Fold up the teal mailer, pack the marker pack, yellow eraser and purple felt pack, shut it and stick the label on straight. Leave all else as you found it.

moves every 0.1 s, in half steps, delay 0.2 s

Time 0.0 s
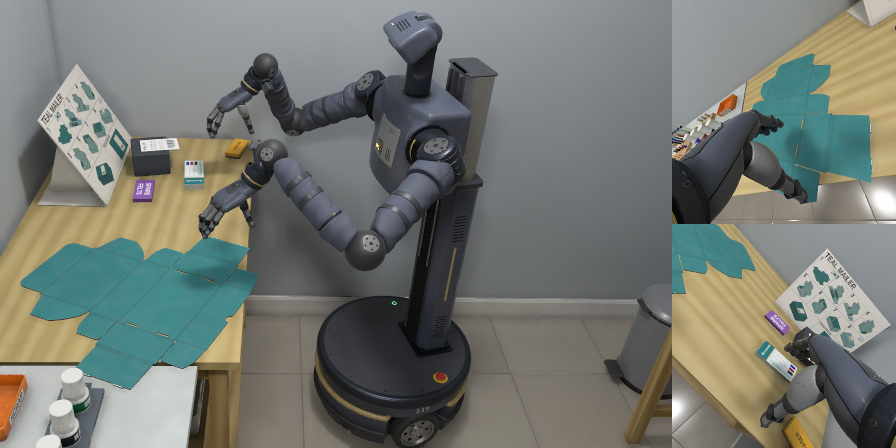C533 R432729720500600500405500468096t515488623i521606624m504606625r487607622l472604602e477742774 L444736605500600500595500532096t515512623i521394624m504394625r487393622l472396602e527726573

hold
Rm500498500
Ri498500500m500481499r500489501l500498501
Ri496500500m500456485r500458494l502476507
Ri495500500m502444462r502436467l506446496
Rm502457456r503448447l507438468
Ri498500500m502481468r502476454l504461454
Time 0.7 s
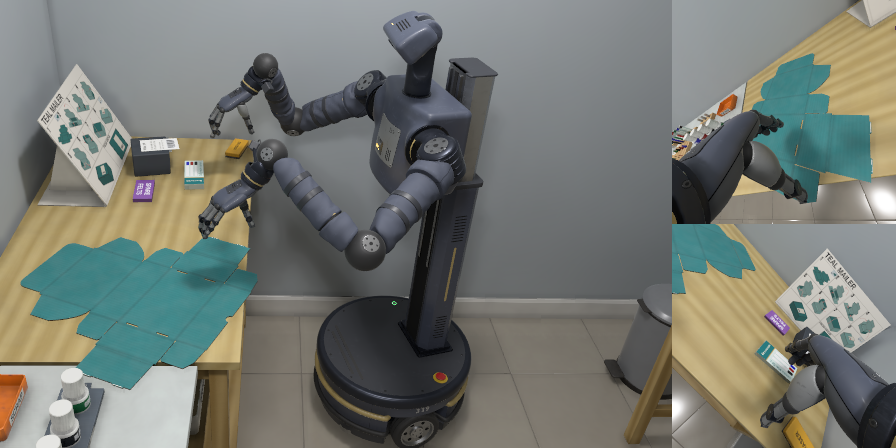C533 R432729720500600500405500468087t515488623i518605624m504574618r487579621l473591608e477742774 L444736605500600500595500532096t515512623i521394624m504394625r487393622l472396602e527726573

Rm501495486r501496475l502487462
Rm500499494r500500493l500501483
Rt500501500i499499500m500500495r500500497l501500495
R500498500t500509501i499491501l501500498
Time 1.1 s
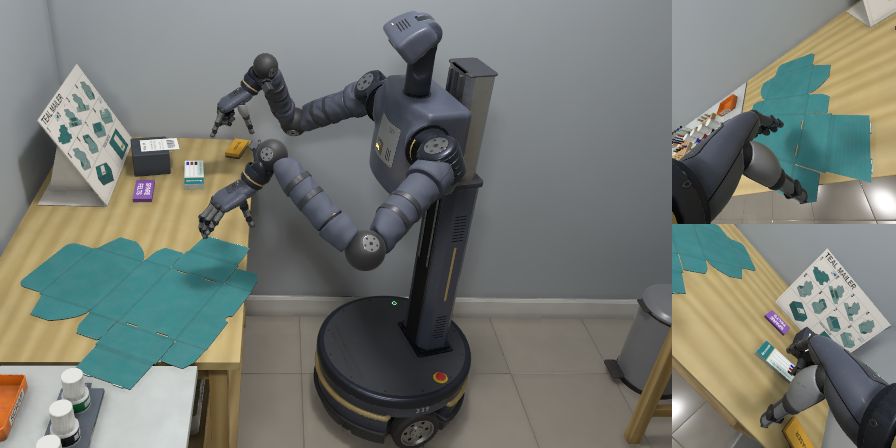C533 R432729720500600500405500468072t515488623i516605624m506543579r490540569l478539563e477742774 L444736605500600500595500532096t515512623i521394624m504394625r487393622l472396602e527726573

R500496500t500512501i500489501e499490509
Rt500514500i500485497r500500499l500500499e499488512
Rt500512494i500487490
Rt500513487i501485483
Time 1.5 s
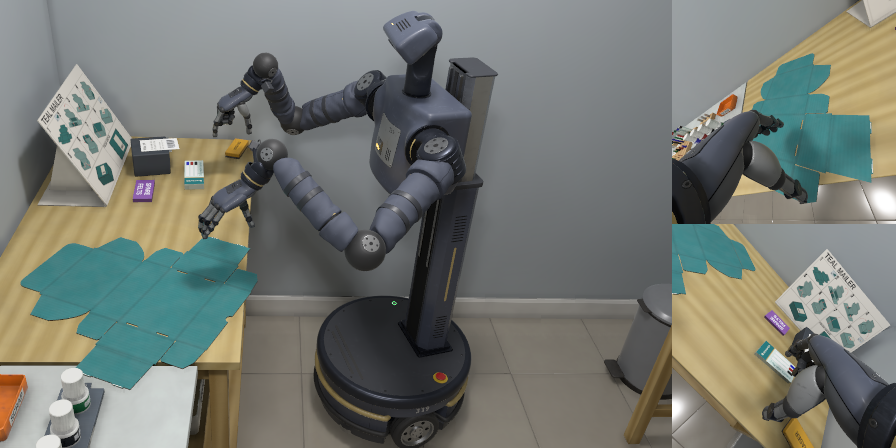C533 R432728720500600500405500468057t515497624i515595625m506544574r490540567l479539560e476741775 L444736605500600500595500532096t515512623i521394624m504394625r487393622l472396602e527726573

Rt501512484i501492488
Rt500505491i501497493
Rt499502497i499501500
Rt499503499i500497499m500500499r500500499l500500499
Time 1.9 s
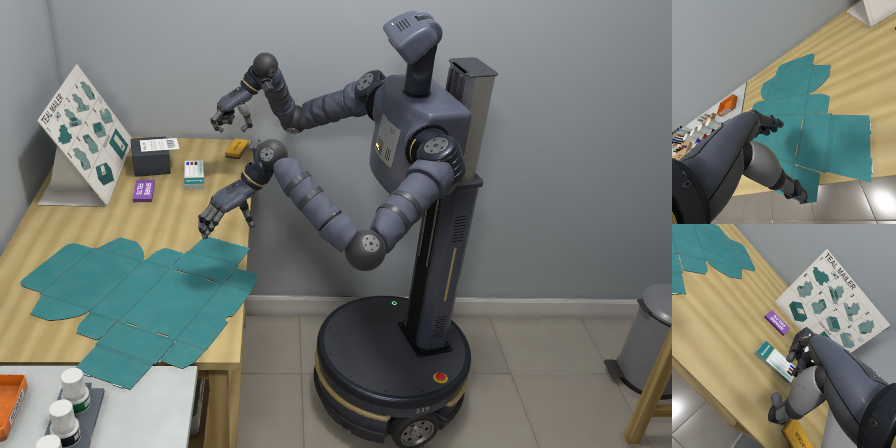C533 R432728720500600500405500468032t516514611i516578610m506544574r490540566l479539560e476740776 L444736605500600500595500532096t515512623i521394624m504394625r487393622l472396602e527726573

Rt500507498i500494499m500500497r500500497l501500497 Lt507496501i500497499m500499500
Rt501508498i501492498 Lt537473501i501491496m500491499r500496499
Rt501507498i501494497m500500497r500500497l501501497 Lt558443487i503475486m500478495r498487495l497496497
Rt501505497m500500497r500500497l501501497 Lt551418467i505469479m500461483r496472485l494491493
